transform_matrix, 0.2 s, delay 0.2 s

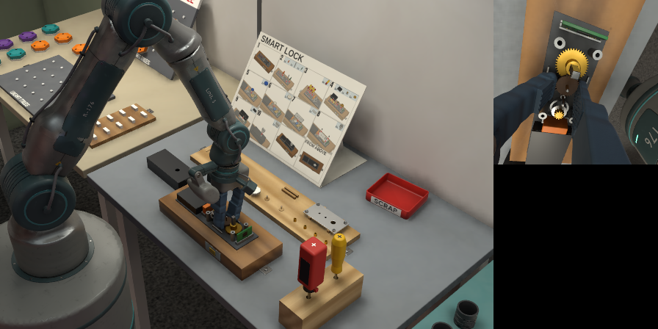R 392 -167 64, -13 3 -99, -97 19 13, 28. Camera -527 -959 1158, 63 49 -61, 61 -79 -1
matrix: -0.193 -0.973 -0.125 0.392 -0.981 0.192 0.025 -0.167 -0.001 0.128 -0.992 0.064; gripper: 0.028

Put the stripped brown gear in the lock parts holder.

matrix: -0.194 -0.973 -0.125 0.392 -0.981 0.192 0.025 -0.166 0.000 0.127 -0.992 0.085; gripper: 0.000
